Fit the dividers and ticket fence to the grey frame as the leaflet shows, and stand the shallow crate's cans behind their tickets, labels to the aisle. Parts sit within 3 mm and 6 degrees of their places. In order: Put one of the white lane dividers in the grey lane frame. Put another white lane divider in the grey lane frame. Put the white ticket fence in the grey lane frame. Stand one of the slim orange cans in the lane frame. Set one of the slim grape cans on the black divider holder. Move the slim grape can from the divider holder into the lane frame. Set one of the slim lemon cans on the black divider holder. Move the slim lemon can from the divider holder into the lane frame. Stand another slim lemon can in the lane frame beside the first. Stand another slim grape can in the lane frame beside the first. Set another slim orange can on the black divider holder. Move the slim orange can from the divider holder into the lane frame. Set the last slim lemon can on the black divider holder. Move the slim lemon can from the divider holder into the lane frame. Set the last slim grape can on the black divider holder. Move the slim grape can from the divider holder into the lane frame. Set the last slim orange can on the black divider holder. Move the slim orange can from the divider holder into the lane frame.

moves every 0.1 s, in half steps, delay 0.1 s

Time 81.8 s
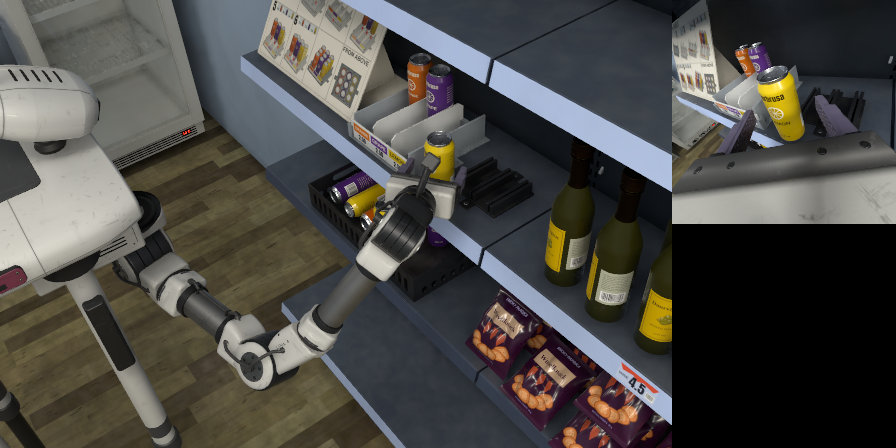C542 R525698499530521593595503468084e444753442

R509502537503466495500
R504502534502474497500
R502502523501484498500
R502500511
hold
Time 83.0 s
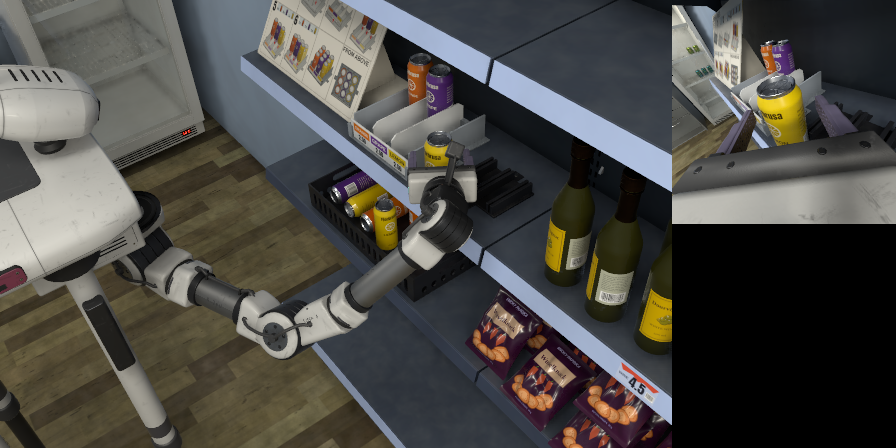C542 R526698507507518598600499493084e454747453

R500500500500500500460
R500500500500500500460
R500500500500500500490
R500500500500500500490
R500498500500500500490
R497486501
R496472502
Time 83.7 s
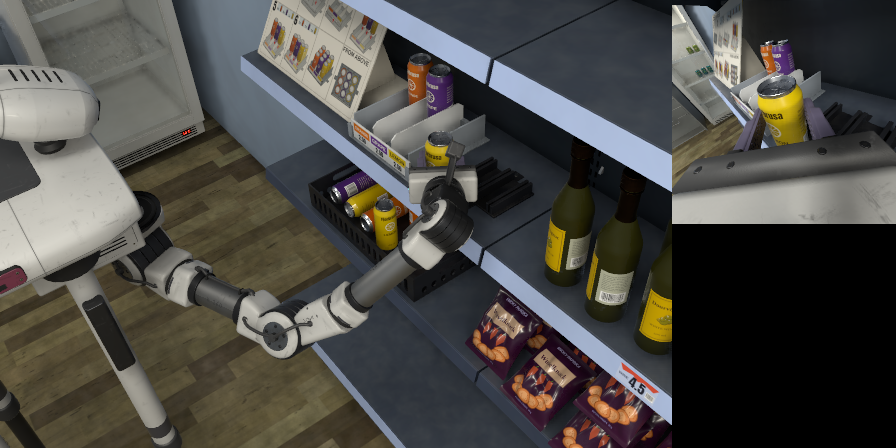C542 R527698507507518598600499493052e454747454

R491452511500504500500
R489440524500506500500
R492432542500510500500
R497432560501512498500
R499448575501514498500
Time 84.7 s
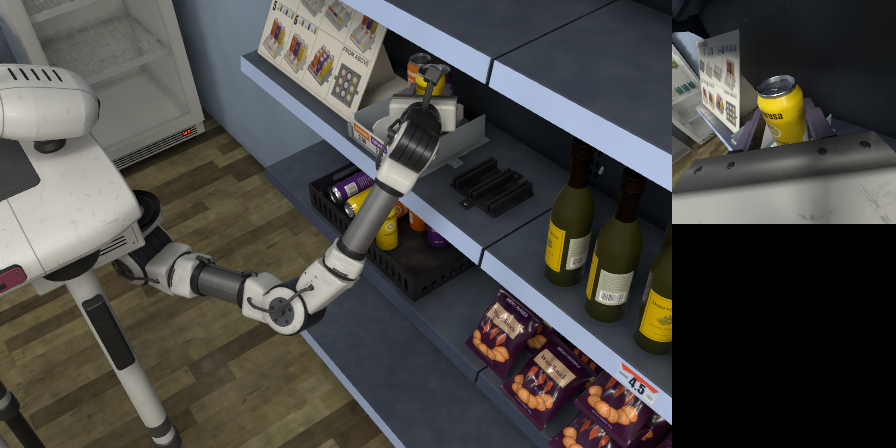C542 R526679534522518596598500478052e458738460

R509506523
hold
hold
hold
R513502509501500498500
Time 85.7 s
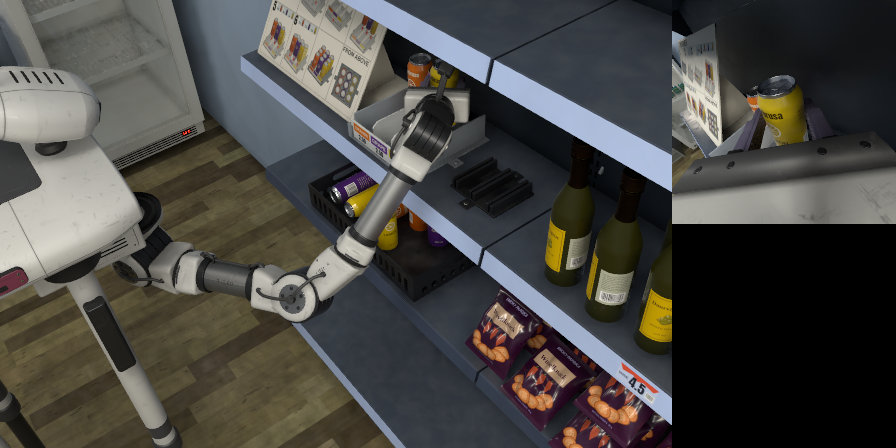C542 R533684544523517596597499476052e461739467

R525538516
R522540514
R517536511
R510530507
R505524503
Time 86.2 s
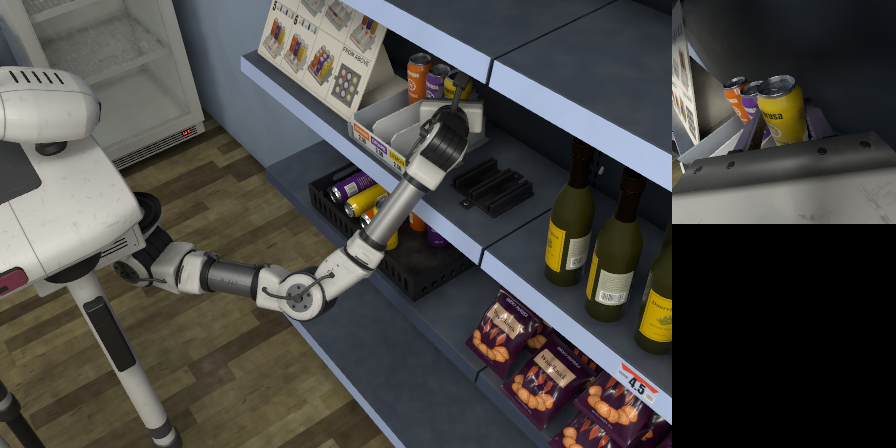C542 R541694549524517596597499476052e463743470

R502516501
hold
hold
R498502499500500500500
hold
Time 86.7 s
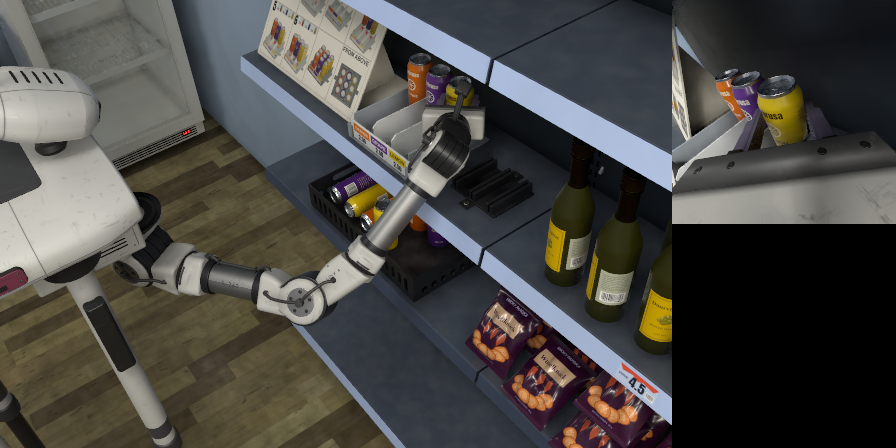C542 R542697549524517596597499476052e463746470

hold
R500500500500500500500
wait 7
R500500500500500500515
hold
hold
hold
hold
hold
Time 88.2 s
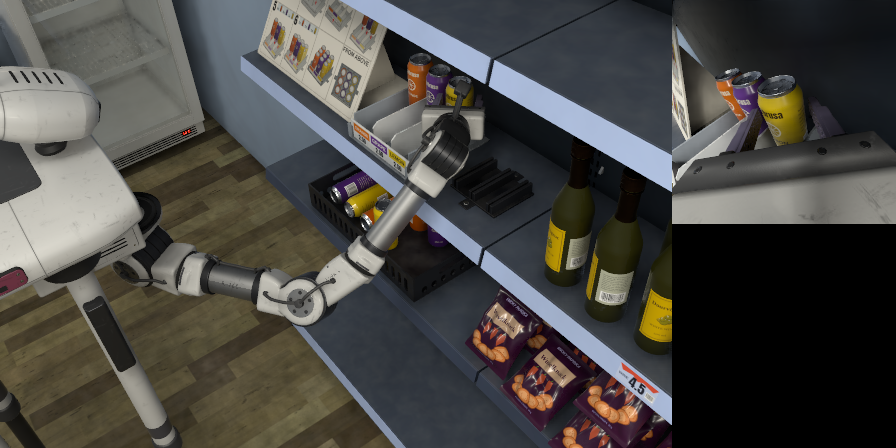C542 R541697549524517596597498476067e463746470

hold
R498498489
R494494470
R488492452
R485492445499500502513
R477494444
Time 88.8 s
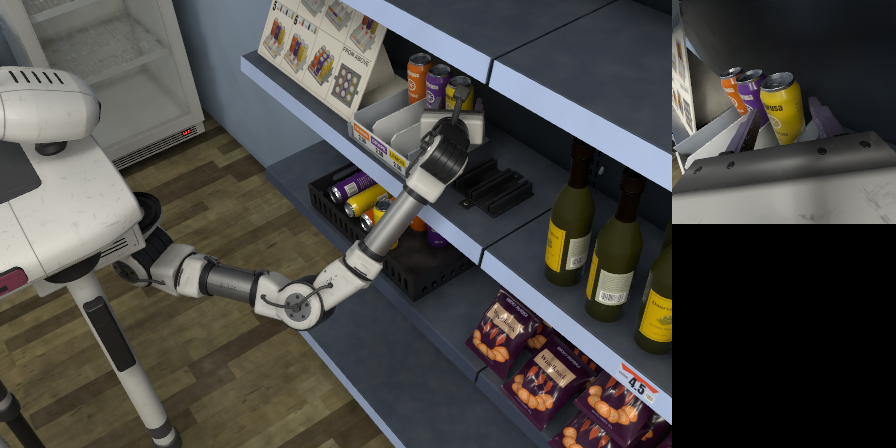C542 R540697545524517596597498476067e461746467

R460498443498498499500
R439508439497496498500
R419516438494496498500
R404524438494496498500
R395532441493494500500
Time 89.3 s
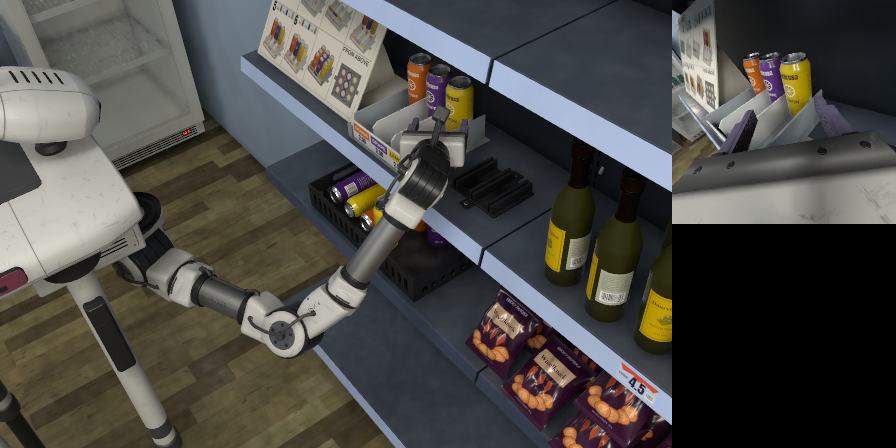C542 R527698528523519595597497477080e454752454

R395540449493492500500
R398546458493492500500
R407556471493492500500
R416564486493492500500
R428574501492490502500
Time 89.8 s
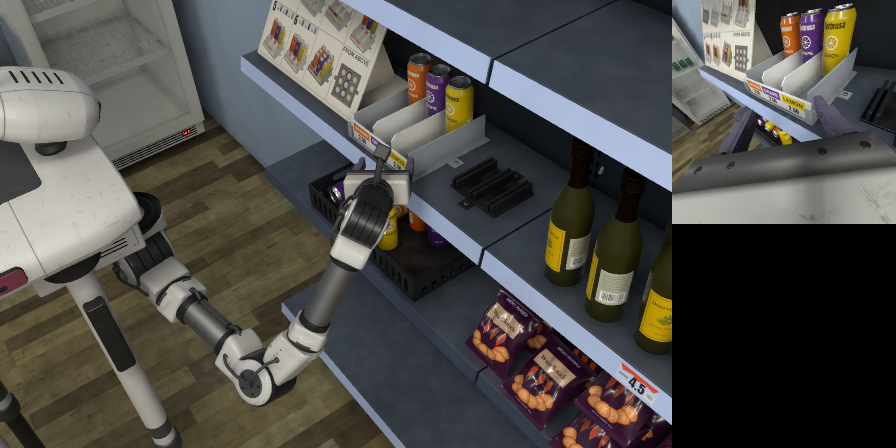C542 R501709515519525595598495482080e440767441

R442582512492490502500
R456592524493490503500
R468602534493492503500
R483608544493492500500
R495610552493492500500
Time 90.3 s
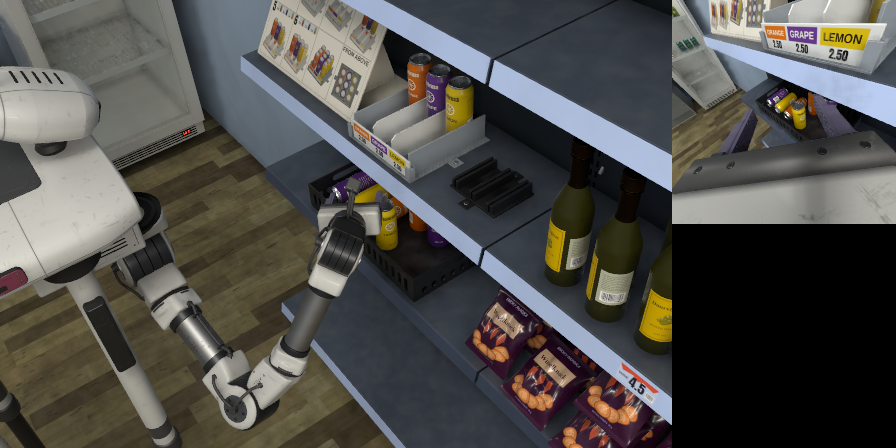C542 R487731519511531594599496489080e429785442

R506610557492492502500
R515608557492494502500
R523604560493496500500
R528600563492496502500
R533592567489496502500
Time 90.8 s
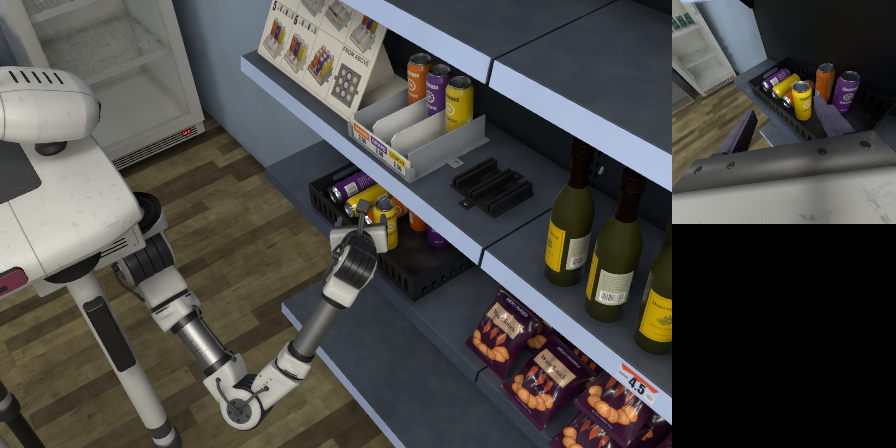C542 R489760534506537593600496496080e425800453

R539580568489496502500
R539564568488496504500
R537552564488496504500
R529536555491496503500
R519524541494498501500
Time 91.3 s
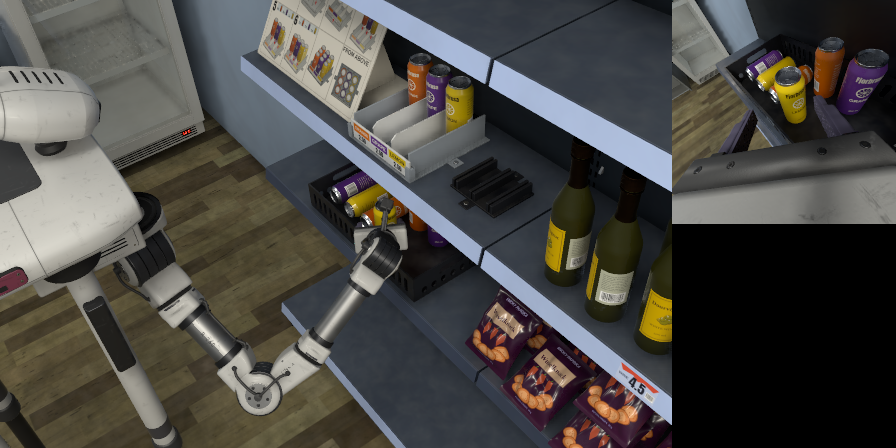C542 R498780552500546589600499501080e432801462

R509512523497500501500
R503506509
hold
hold
R499500502
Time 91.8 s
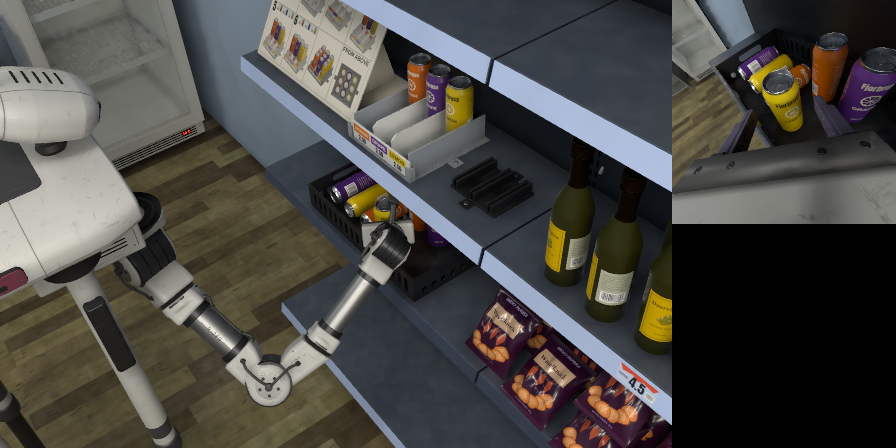C542 R501784558499548588600500502080e436799464

R500506514
R499516528
R499520535
R500520536
R499518535
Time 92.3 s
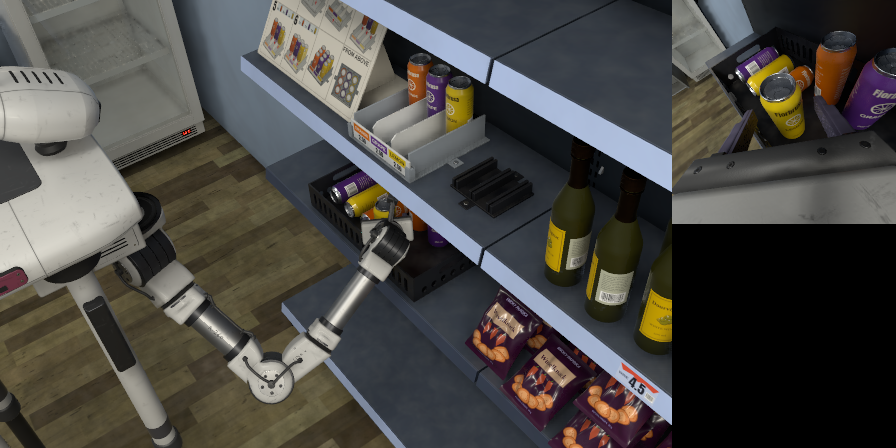C542 R501787564499548588600500502080e436800467

R499518531500500500460
R501510517500500500460
R501504506500500500460
R500500500500500500460
R498498499500500500460
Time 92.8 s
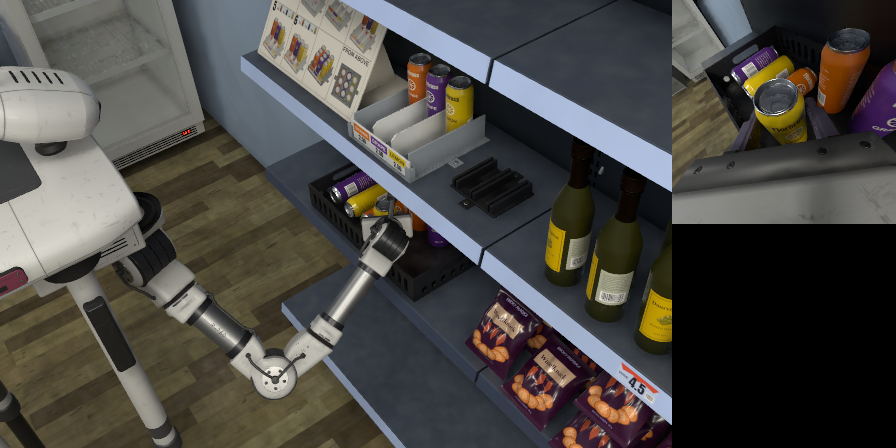C542 R501790569499548588600500502053e437801469

R500498500500500500490
R501496498500500500490
R499486497500502500490
R496472495501504498500
R493458488509508494500
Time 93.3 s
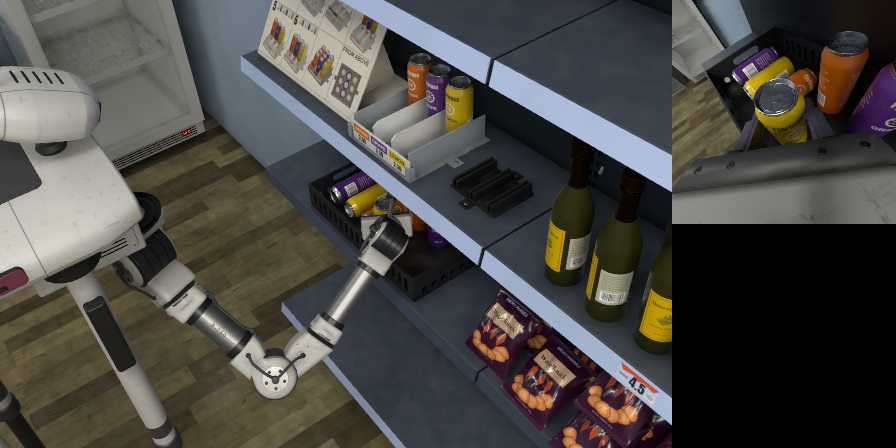C542 R501788569499548587600500501053e437801469

R490448482514514490500
R487440472521522485500
R483434463526530481500
R479428451524534485500
R475424443518532490500
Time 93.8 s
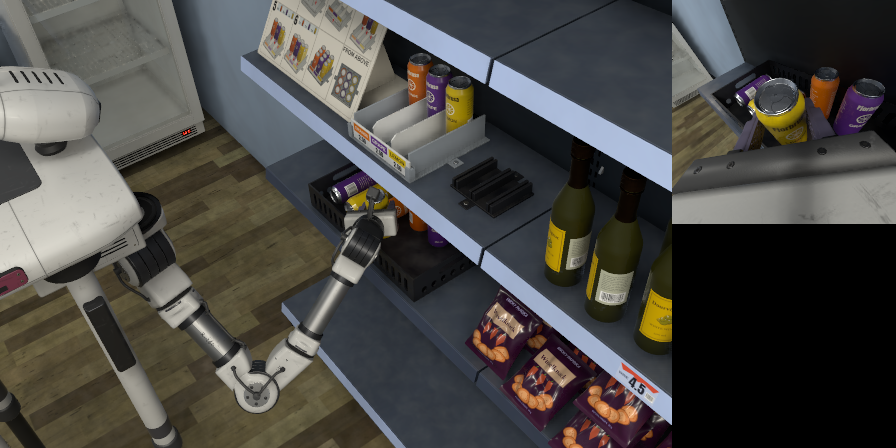C542 R498773561522532592597489480053e428808467

R467420433512532496500
R461416425506532502500
R462412423500530507500
R468410424498528511500
R479406434498530511500
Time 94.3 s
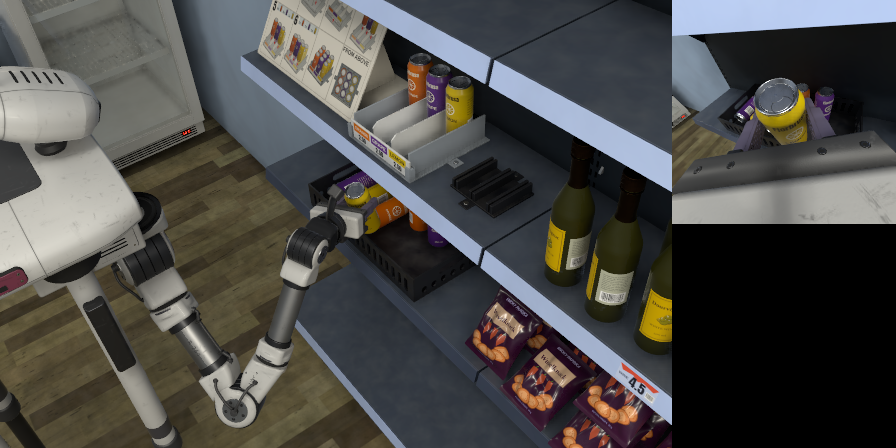C542 R488752543548527583587491452053e419810460

R492400442495532511500
R502390449495534511500
R509384453495534511500
R513382458496536509500
R519382463496538509500
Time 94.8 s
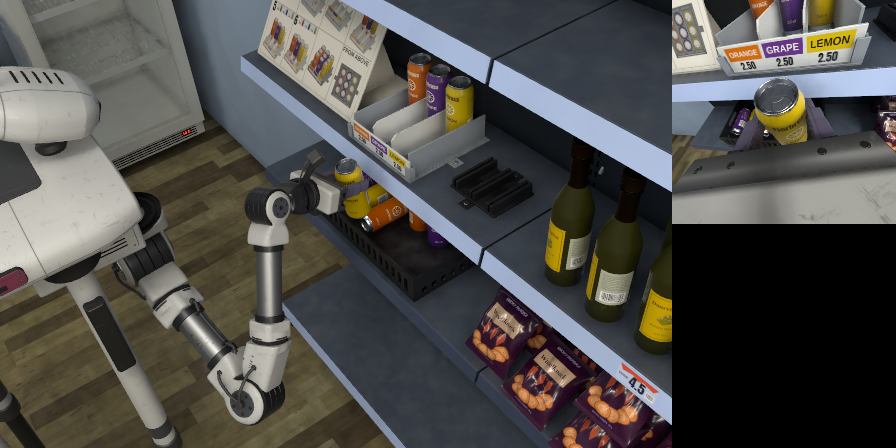C542 R487727529566536566572497431053e433781443

R525384469496536507500
R532388476496534507500
R544396488497532505500
R554404497499532502500
R565418506500530500500
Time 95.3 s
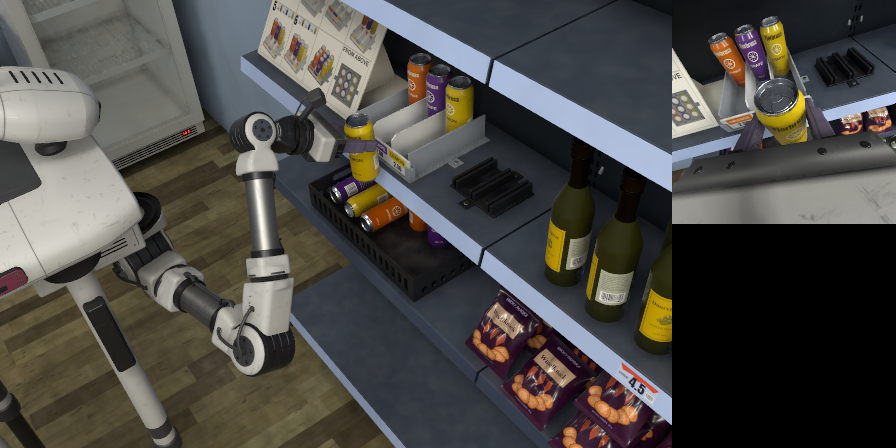C542 R496694522581544539544498410053e444741440

R568432516500526500500
R569456523500522500500
R567480529502518501500
R567502536502514504500
R567516544501512506500
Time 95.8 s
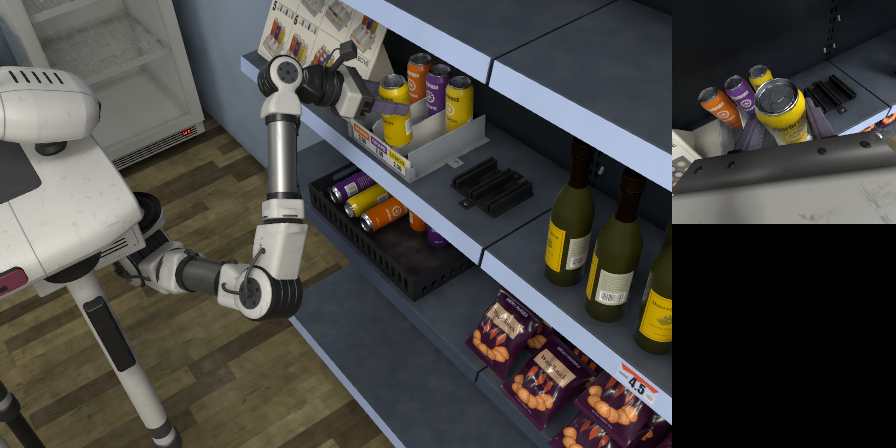C542 R514682527587545521524499403053e450720451

R556518539498508506500
R541516529498504506500
R522510514
R508506505
R502502501
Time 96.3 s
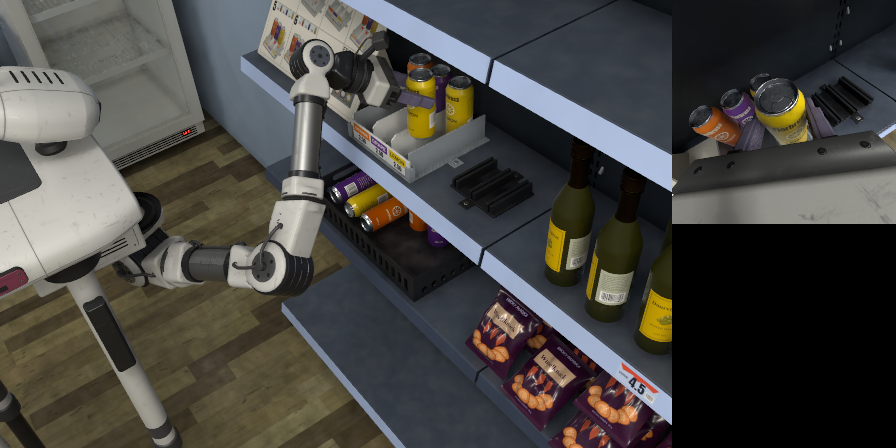C542 R524685535586549516518500402052e455716461

hold
hold
R509506508
R520514517
R525526521499498497500
R525532516
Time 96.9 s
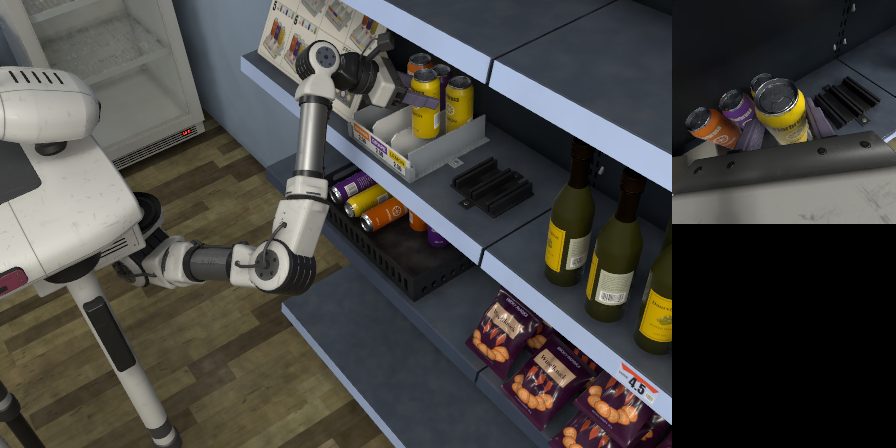C542 R527687537586549516519500402052e456717462

R520536513500500500500e512528508
R516538513
R512536510
R509530504
R504520500
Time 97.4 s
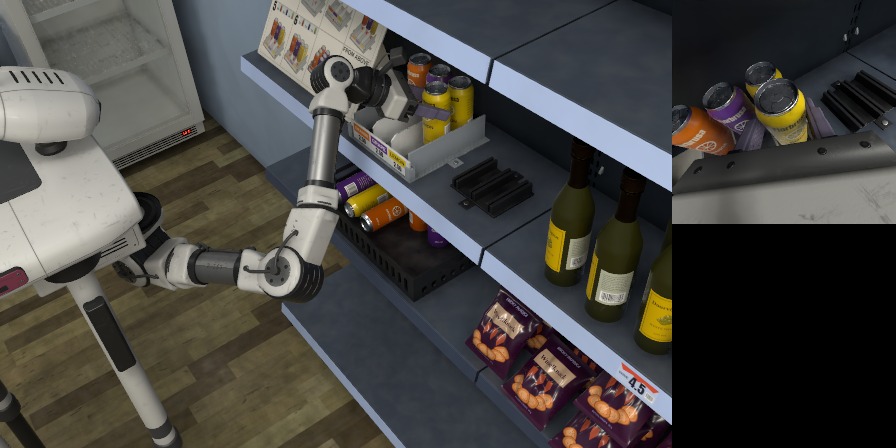C542 R532697540586549516519499402052e458723464

R500514500
hold
hold
hold
R500502500500500500518
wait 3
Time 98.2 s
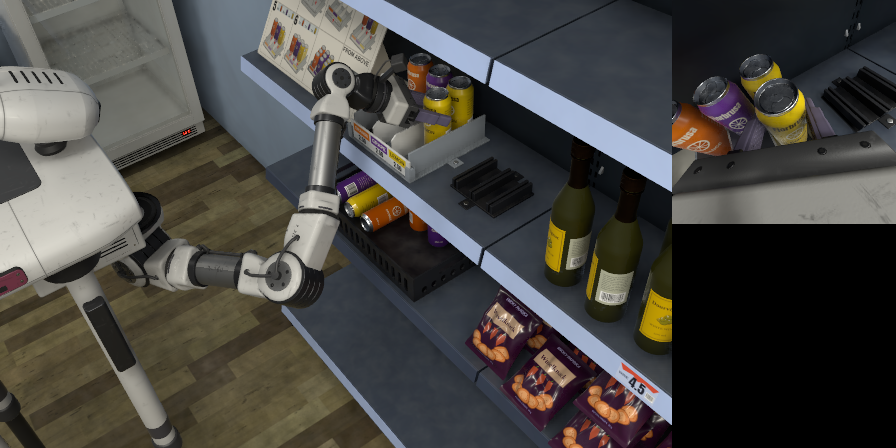C542 R533699540586548517519500402052e458725463

hold
hold
R491494499
R474486495
R460478491
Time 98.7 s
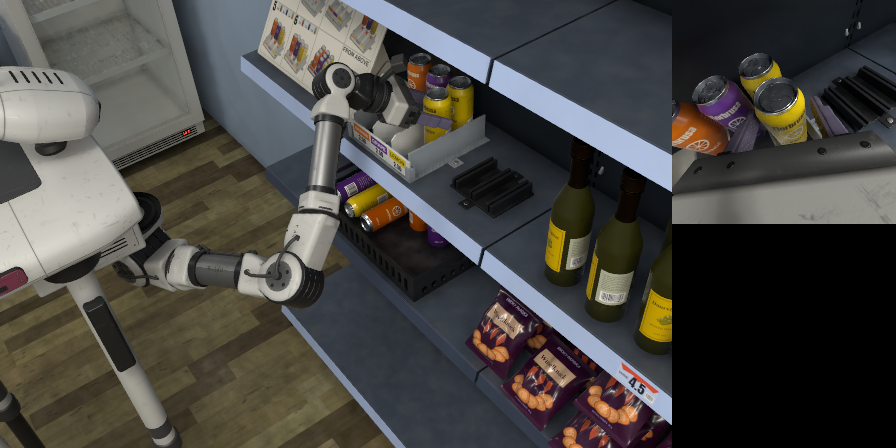C542 R533700540586548516519500402071e458725463

R454474490
R450480489500498500492
R444490483500496500500
R435508475502490501500
R425528465502484501500
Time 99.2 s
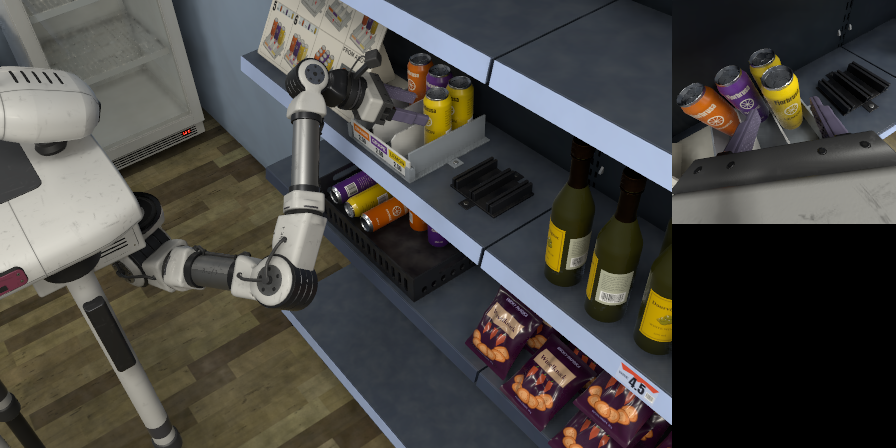C542 R520695537586548518521499402070e455723458

R421548461502480501500
R423564460502478501500
R430580464503478502500
R440592471502478501500
R454600480502478501500
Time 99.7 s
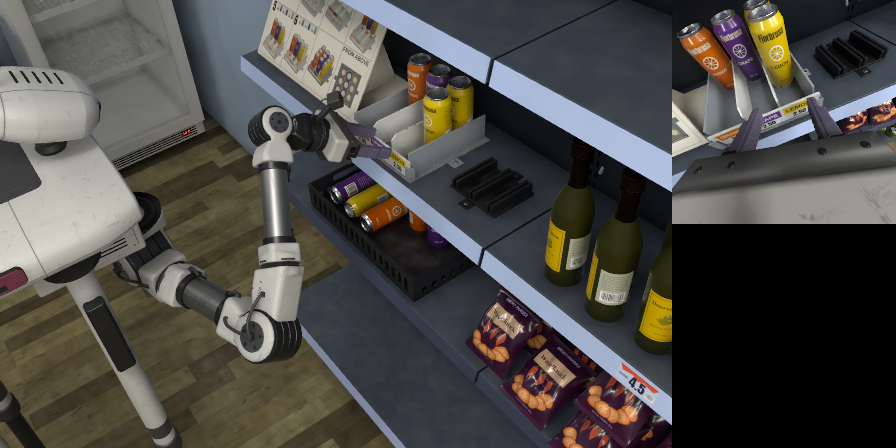C542 R500708528582548533537501407063e446741442

R469600489502480501500e453624481
R486598500501482498500
R500600512501482498500
R515602521502484497500
R529602533503488495500
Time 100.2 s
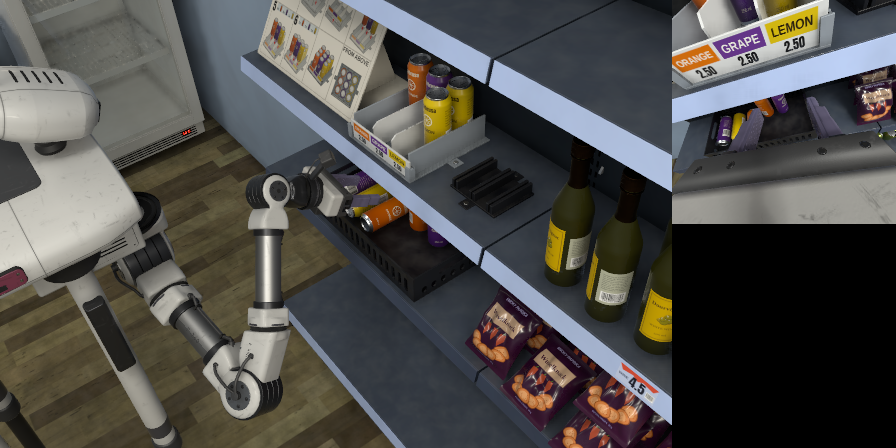C542 R493734526575546548553502415063e433773438

R538600541504490493500
R543596547505492492500
R549594553507492490500
R553590558507494490500
R559582560505494492500
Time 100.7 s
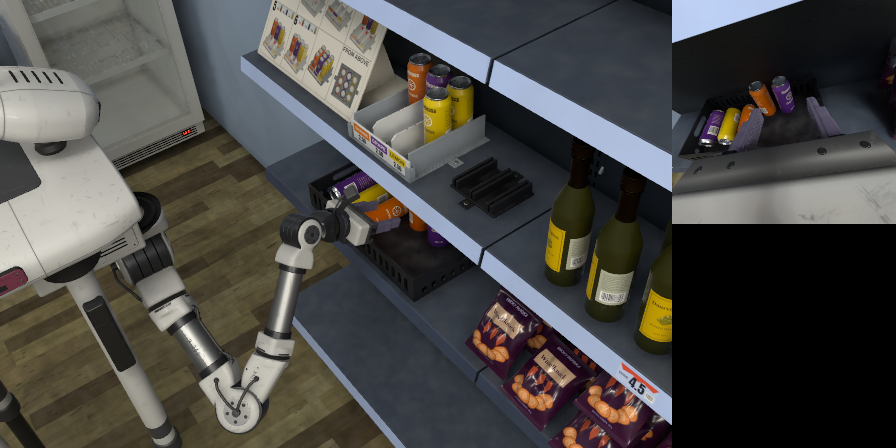C542 R503760537573539557561502421063e423799450

R564570563502494494500e513522539
R565558561499496497500e533502531
R562544555498496499500
R550530544
R537516531500498500500
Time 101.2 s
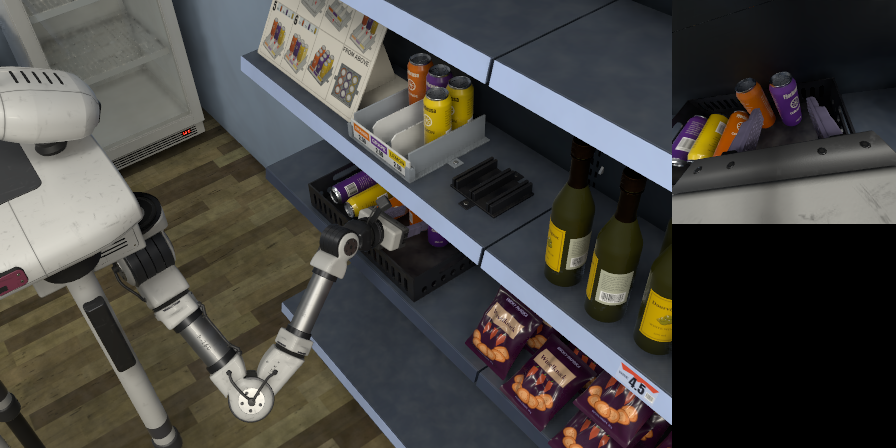C542 R520778553571534561565500424063e426805460

R524508518
hold
R504500500
hold
hold
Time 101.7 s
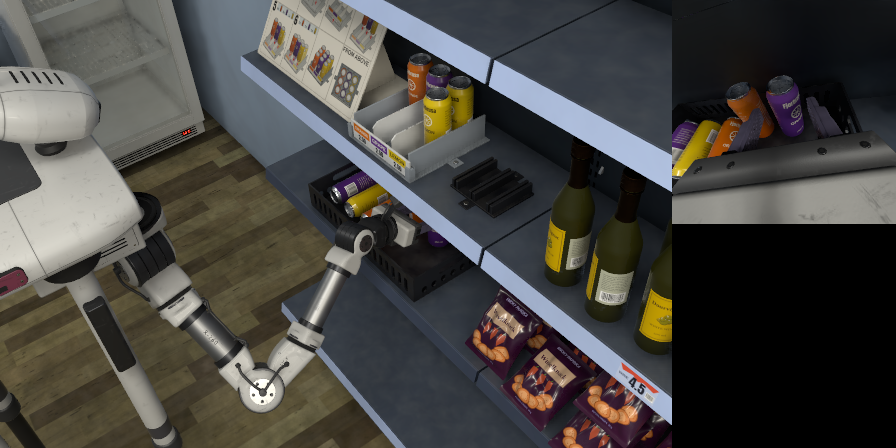C542 R525781558571534562566500425063e430804463

hold
R512504510
R525510521
R529514526
R529516526
R527514525
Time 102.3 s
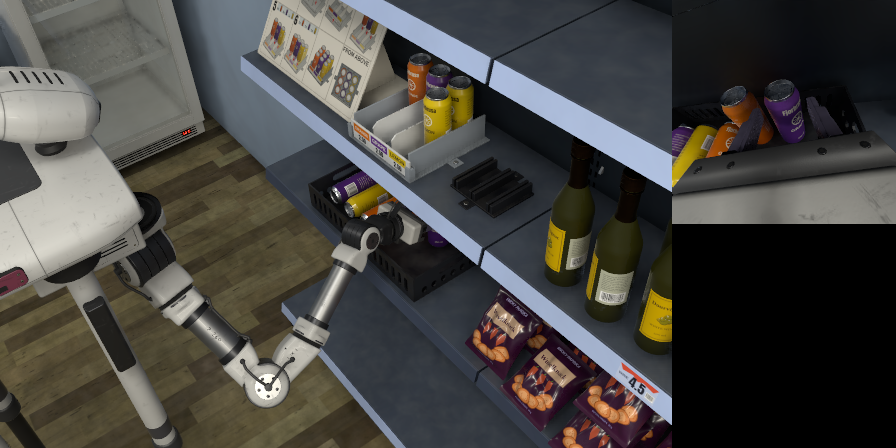C542 R530783561571535562566500425063e433803466

R522512521500500500460
R514506511500500500460
R505502503500500500460
R500500500500500500460
R500498500500500500490
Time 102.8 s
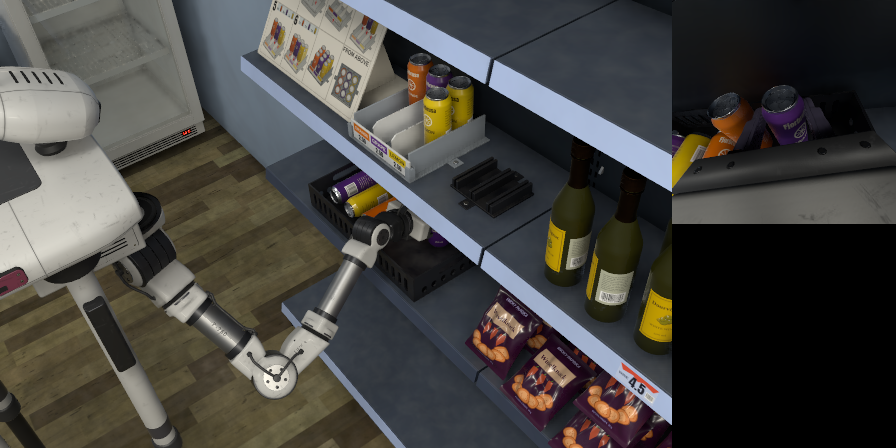C542 R534785565571534562566500425053e437802469

R497488498500500500490
R493474493500500500490
R481462478502500497500e494494480
R469456463506502494500e475506472
R453454443510502492500e451522466
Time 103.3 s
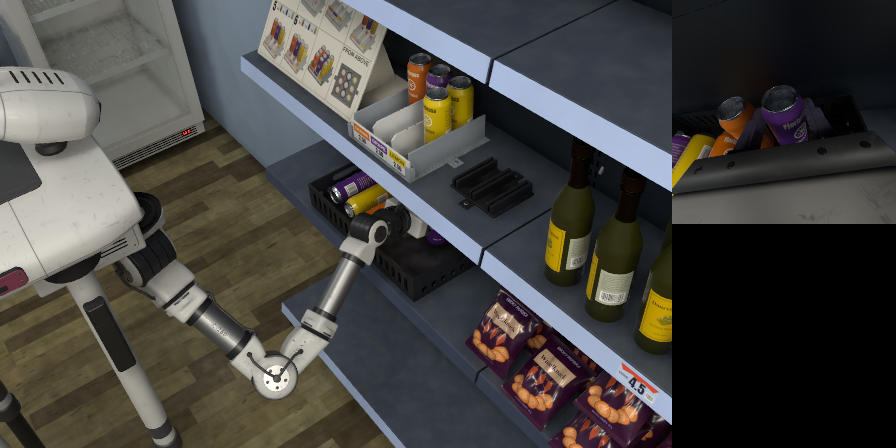C542 R532781563571534562566500425053e437801467

R439452429511504490500e433532464
R433450419511504490500e425532461
R432446413510504492500e427524462
R435442413508504495500e438510460
R439436413506504499500e450494456
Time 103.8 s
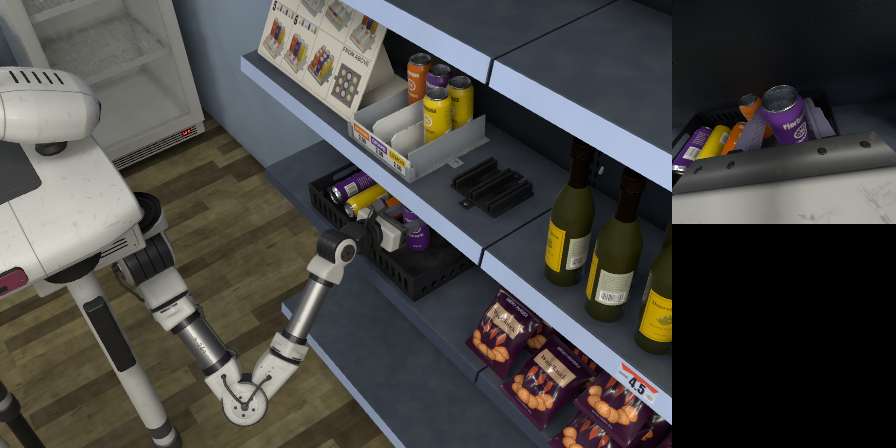C542 R517768545575523562563502423052e420807458

R444432414503504502500e464478448
R446428415501504506500
R450424422499506509500
R456420431499508509500
R468418446499510509500
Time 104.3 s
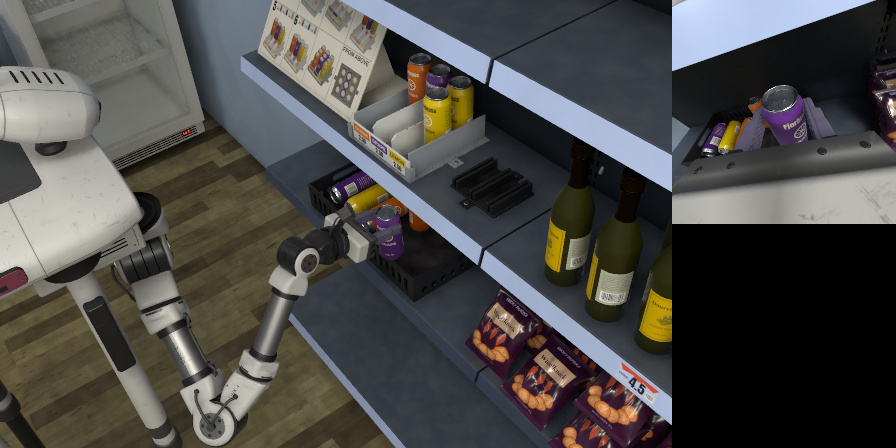C542 R502750523577525559560506420052e412801444

R477414461497514508500
R483404482495520508500e553382448
R485394497494526506500
R485386512495530504500
R485384519495534504500
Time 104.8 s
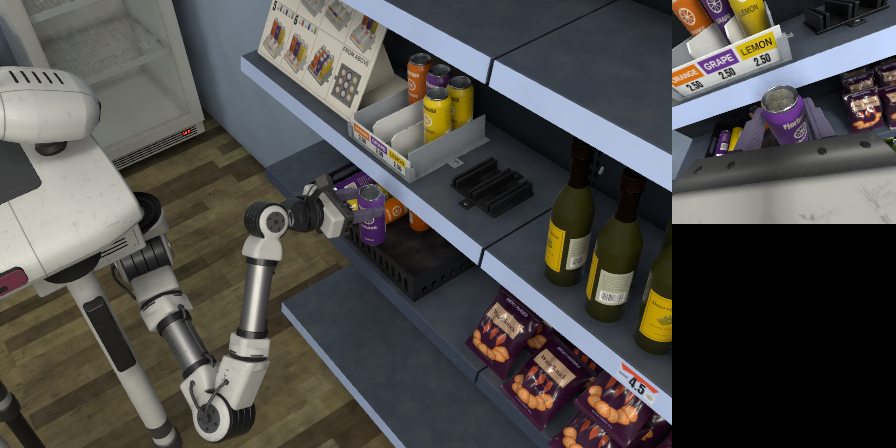C542 R495727514583533545546507411052e423773431

R487384527494536501500
R490386537494536501500
R499390545496534500500
R508394550497532498500e533338571
R518406552497530498500e514352574
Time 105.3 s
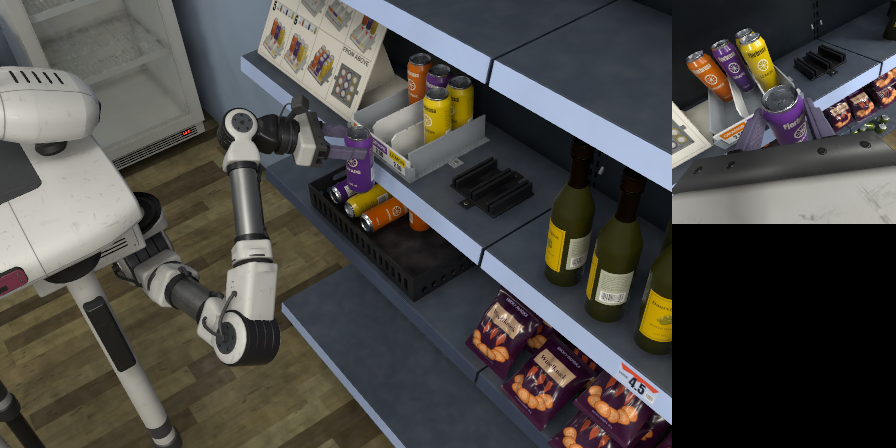C542 R492700521591537518519503402052e441726439

R527418553499528497500e508374579
R536440552499524497500
R542462546498520496500
R548486543498516496500
R552502541497512498500
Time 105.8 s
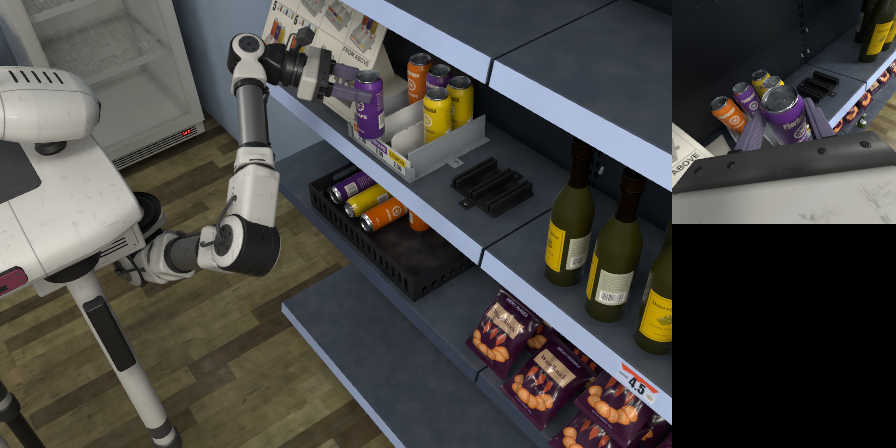C542 R499679535593536494493501400052e444696459

R548514533498508499500
R537518524498506499500
R520514513
hold
R500500500
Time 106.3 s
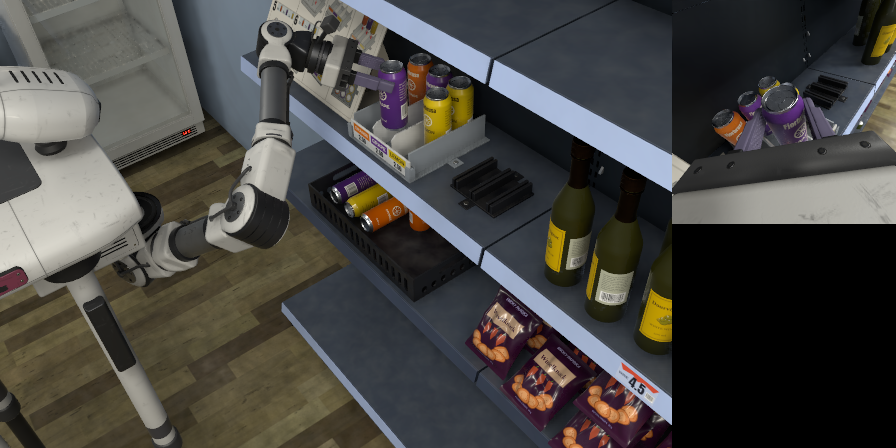C542 R510680543593534484483500401052e448693470

hold
hold
R511504509
R521508519498500499500
R529514521
R530520520e524522522
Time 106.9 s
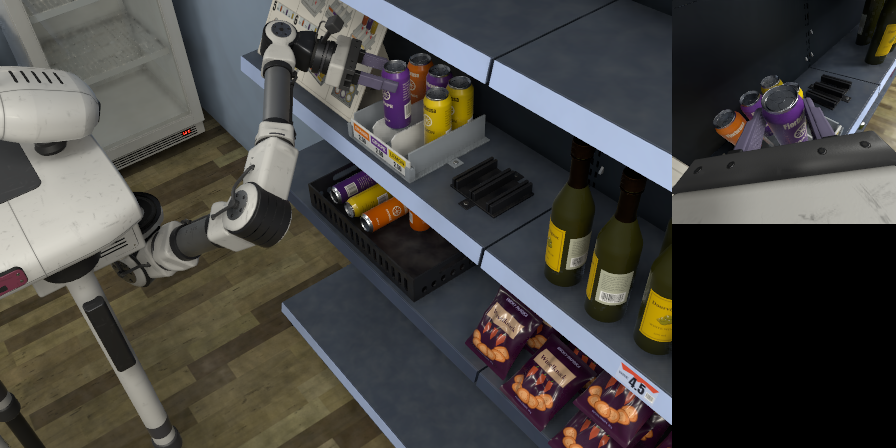C542 R513681546593534484483499401052e449693471

R530524520e532538523
R527528520e529534521
R524530518e517522514
R522532514
R515532510
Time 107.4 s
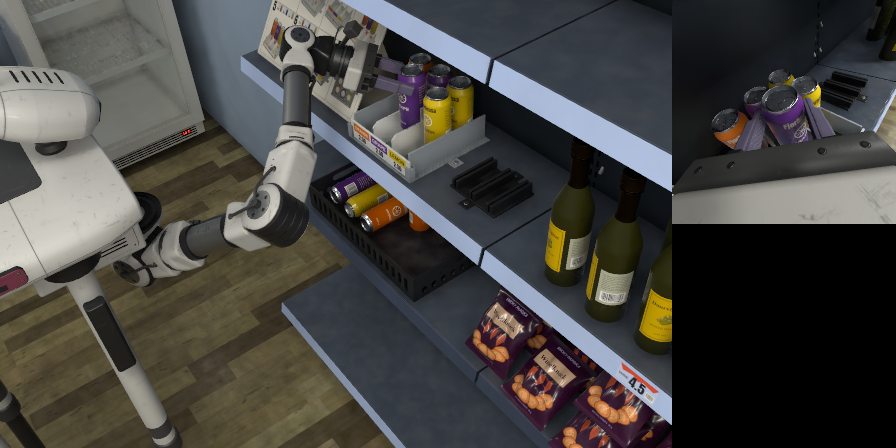C542 R520688551593534484483499401052e455700477

R508526505
R501518503
R500512500
R500506500
hold
